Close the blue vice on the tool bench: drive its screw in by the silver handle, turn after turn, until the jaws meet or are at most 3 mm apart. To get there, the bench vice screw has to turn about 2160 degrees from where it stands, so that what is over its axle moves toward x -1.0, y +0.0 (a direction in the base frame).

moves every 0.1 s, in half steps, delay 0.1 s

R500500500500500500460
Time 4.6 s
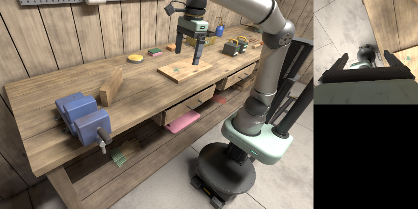C538 R530562400498600494459504591110e614539413

R496502494501496503500
R490504484504490506500
R484508474507482508500
R479512465510476512500
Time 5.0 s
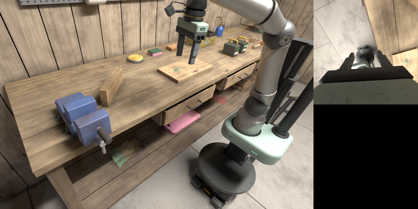C538 R528563397494600497452500588070e614540412

R475514461511474514500
R473514455510472516500
R470514452510470516500
R470514452512470517500
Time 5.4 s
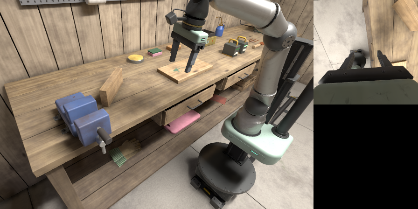C538 R522566387483599503435487575070e614540409

R470516452512470517500
R471514450512470517500
R468514451513470515500
R468516451513470515500
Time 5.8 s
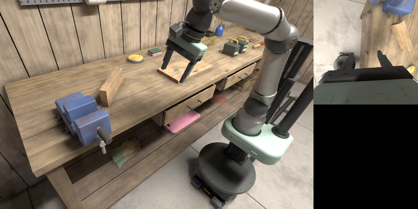C538 R515569376470595507422471556070e613541405

R468516451510470516500
R468516451510470516500
R467518453512470517500
R468516451512470517500
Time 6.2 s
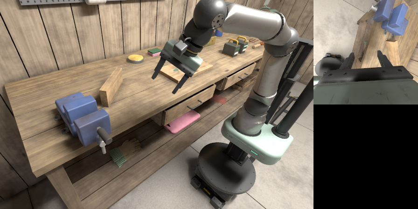C538 R508573366457590507416457534070e611543401

R467514453510470516500
R467518455510470516500
R467518455512470517500
R468518456512468517500
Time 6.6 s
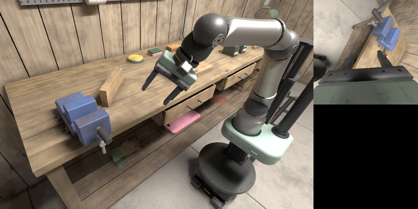C538 R500577355445584503417445510070e610544397

R467520457512468517500
R467518459512470517500
R467520459510470516500
R467520464510470516500
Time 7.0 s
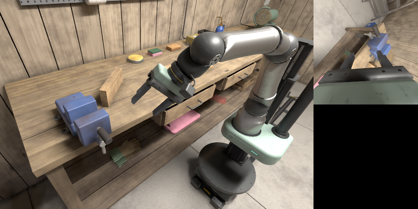C538 R493581346435576496425436485070e608546395

R467520468512470517500
R466522470513470515500
R469520476511472514500
R471522481507476512500
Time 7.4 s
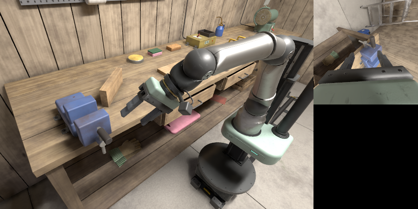C538 R485586339429569487439430463070e605548393

R478518485506482510500
R484512492504488506500
R493506496503494504500
hold
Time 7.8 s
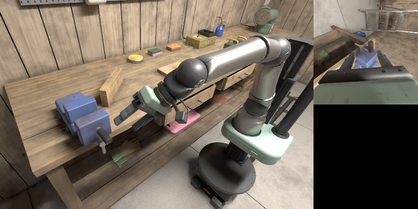C538 R482589337427566483447429455070e603549393

hold
hold
R470512483495498502500
R442524467492496503500
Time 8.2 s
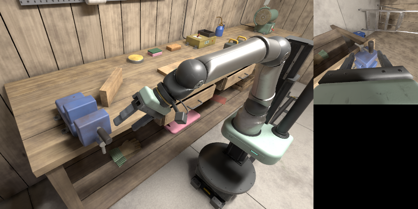C538 R479589336426565481448428455070e600550392

R434536467494496504500
R443532475
R456530481
R468524489
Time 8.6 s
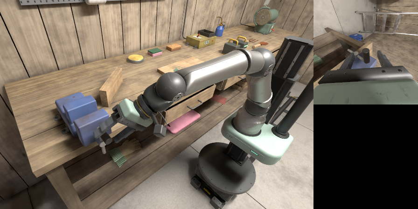C538 R466597330426564478449426456070e589560387

R485512495
hold
hold
hold
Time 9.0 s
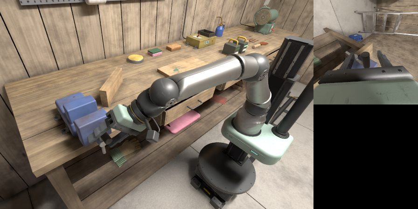C538 R465599330426563478449426456070e587561387

R500500500499500502460
R500500500499500502460
R500500500500500500462
hold
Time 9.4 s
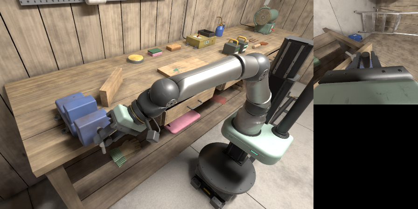C538 R465599329425563478450425457025e587561387

hold
hold
R503500504
R516500517500500500495
R532504534
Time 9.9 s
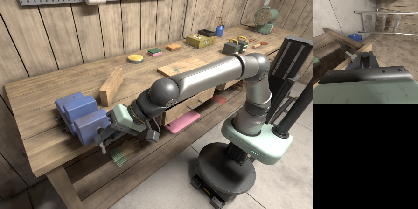C538 R465599330425563478450425457021e589559388

R548520548
R554540553
R537570538
R514596518504500497506
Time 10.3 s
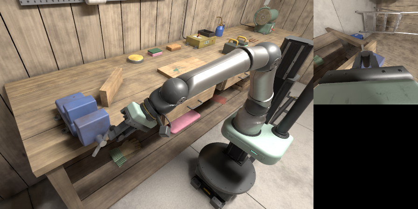C538 R474605338425562477451424458022e598551392

R484606492504500497505
R459598469
R440578450
R426552437
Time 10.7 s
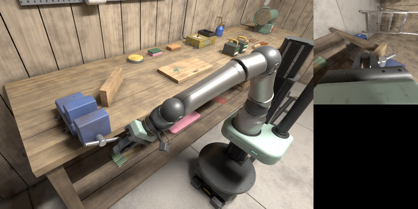C538 R471626336426563478449426456022e590561384

R419518429e423588471
R419490429
R434450443
R456426463
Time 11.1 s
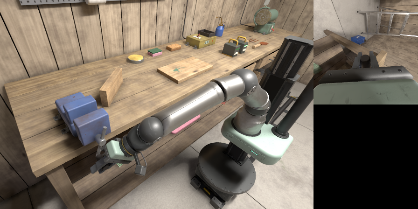C538 R454628322426563478450425457022e574580379

R487402489
R518394518
R542402541500500500500
R561422557
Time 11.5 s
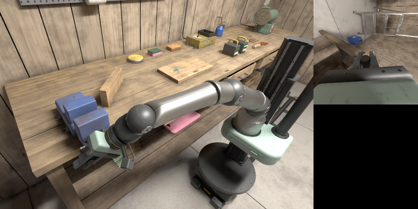C538 R452608321425562477450425457022e575576382

R574452567
R580478573
R577516571
R568548562
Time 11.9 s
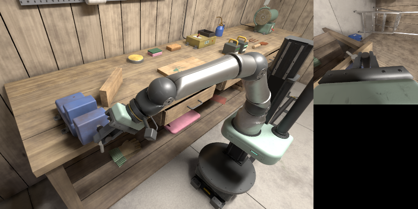C538 R467600335425562477450424457022e593555392

R541578540
R511602514
R478608485
R454602462
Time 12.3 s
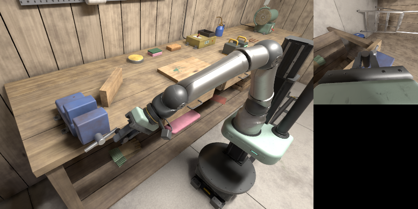C538 R474616341425562477450425457022e594555390

R436574444
R425546434
R419510429e423590471
R421480430e423596480
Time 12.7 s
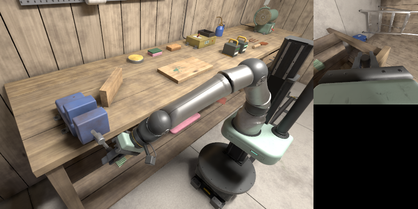C538 R460631330426563478449426456021e579572381

R441440449
R464416469
R496396498
R524396523
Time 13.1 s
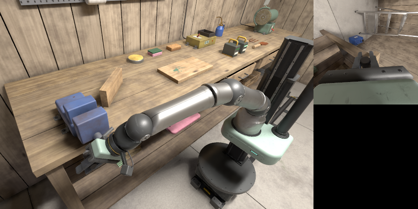C538 R448617321425563478450425457022e571583380

R548414543
R563434558
R576462568
R578488572
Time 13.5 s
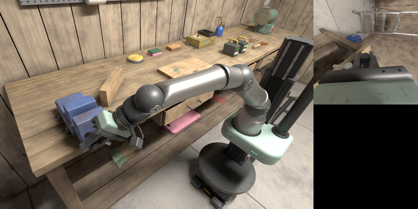C538 R458600330425562477450424457022e584562389

R574524567
R562556559
R534586535
R504608506
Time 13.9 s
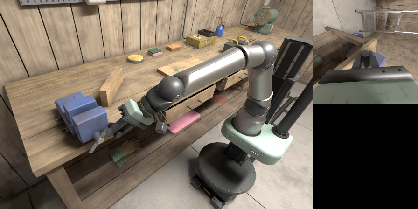C538 R472606342425562477451424457021e596552394

R473612478
R450596457
R432570440
R423540431
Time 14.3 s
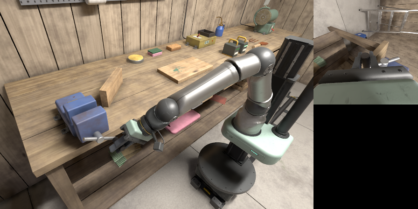C538 R466628338425563478450425457022e586564385

R421504430
R427476435
R446446451
R469418472
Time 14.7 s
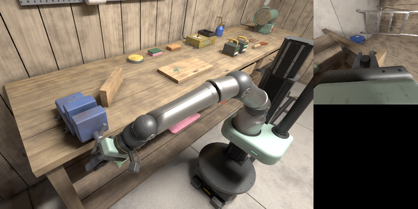C538 R450627324425563478450425457022e572582380

R498400499
R526400524e519448529
R544418542
R554442549
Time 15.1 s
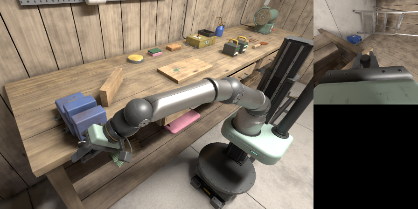C538 R450606325425562478450425457022e574575384

R552468548
R543486539
R528498525
hold
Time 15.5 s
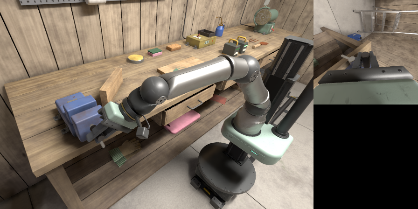C538 R460599334425562477450425457022e584562390

hold
hold
R517502515
R533504532
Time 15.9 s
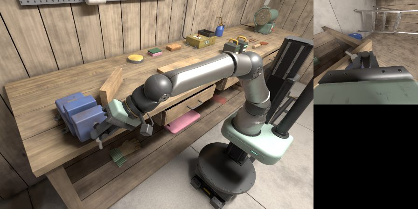C538 R461599335425563478450425457021e585560391

R547520545
R555540551
R541574540
R517602520
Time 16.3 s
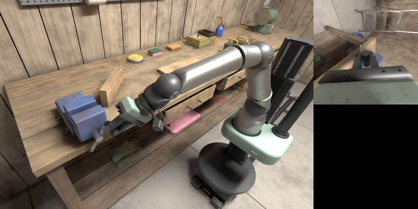C538 R470603343425562477451424458022e595552396

R487614491
R462606468
R440580450
R426556437
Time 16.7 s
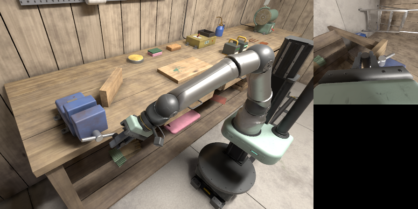C538 R467625341426563478449426456022e586561388

R419520429
R421492430
R436454444
R455428460
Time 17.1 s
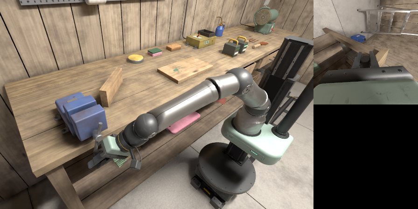C538 R450629327426563478449425457022e572581381

R484406488
R512400512
R538400536
R555418551
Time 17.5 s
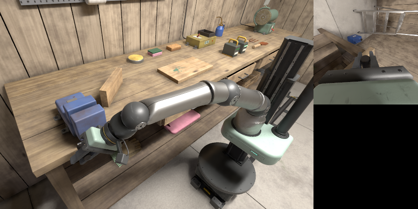C538 R448609325425563478450425457022e572579383

R569448563e574384554
R578472572
R577508571
R571540568
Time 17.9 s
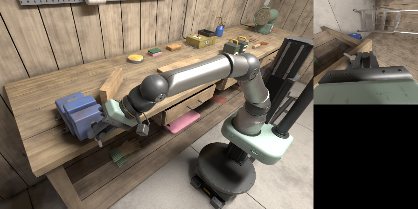C538 R462599338425562477450425457022e588556395

R548574548
R519600520
R487610491
R461606470
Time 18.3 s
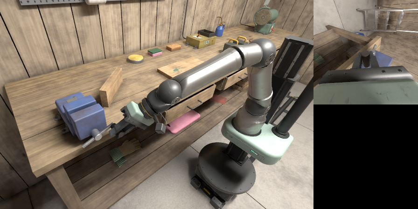C538 R470614346425562478450425457021e591554394

R440580450
R426556437
R419520429
R421488430
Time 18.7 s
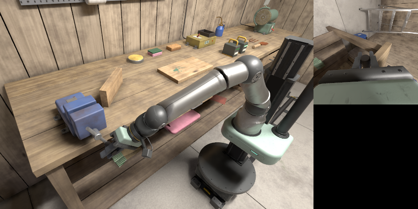C538 R457631335425563478450425457022e577572384

R436454444
R456426463
R484404488
R514398513
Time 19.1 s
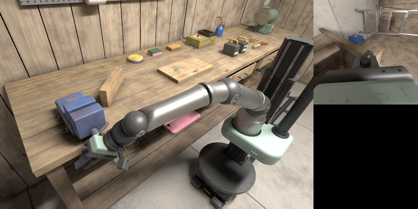C538 R444620325426563478450425457022e568587382

R540400537
R557420552
R568448565e573384556
R578472572
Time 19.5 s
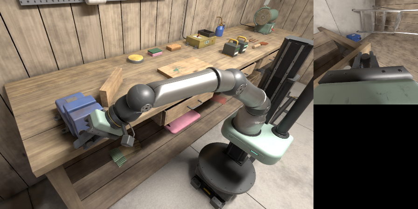C538 R453601333425562477450425457022e579566390

R577508571
R568544565
R548578548
R515604519
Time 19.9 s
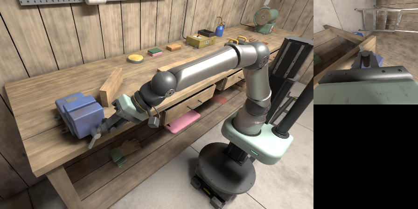C538 R468604346425562477451424458022e593552398

R483610489
R459604466
R439578448
R424554436
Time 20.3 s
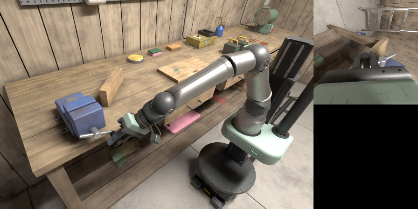C538 R464626344426563478449425456022e584562390

R420518432
R423488434
R436460444
R456428463
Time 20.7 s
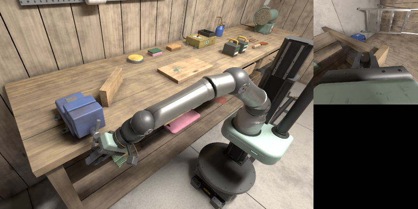C538 R447628330426563478449425457022e570582383

R484404488
R514398513
R533408532
R548432543
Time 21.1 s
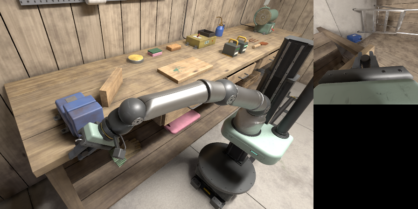C538 R445609329425562477450425457022e570580385

R550456544
R545478540e545430535
R533492532
R526500524
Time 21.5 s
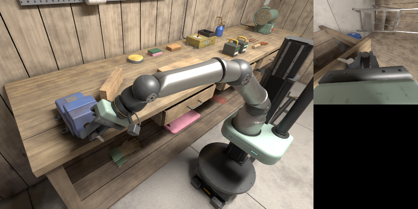C538 R454599337425562477450424457022e579565392

R517502515
R509504509
hold
hold
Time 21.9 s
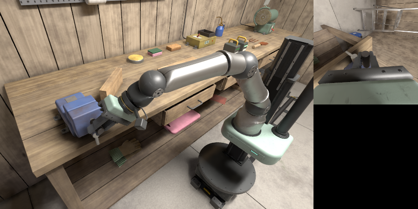C538 R457598339425563478450425457021e581563393

R506504505500500500540
R513498506500500500540
R531482513501500498540
R547462514500500500519
R560450518
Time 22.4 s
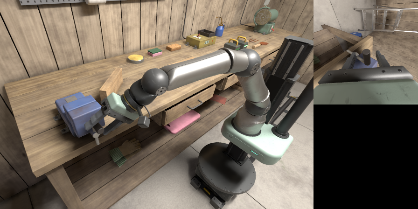C538 R461595341426563478450425457070e587557396

R568446520
R565446521
R558452517
R545462513
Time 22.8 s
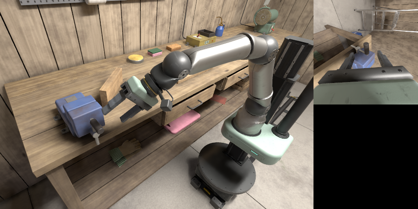C538 R476583345425562478450425457070e601547401

R530474510
R515490505
hold
hold
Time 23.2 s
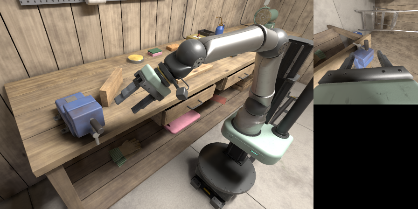C538 R481579347425563478450425457070e605545403

R500500500
hold
hold
hold
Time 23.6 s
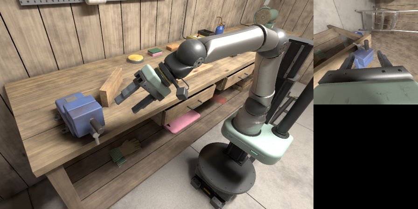C538 R481579347425563478450425457070e605545403

hold
hold
hold
hold
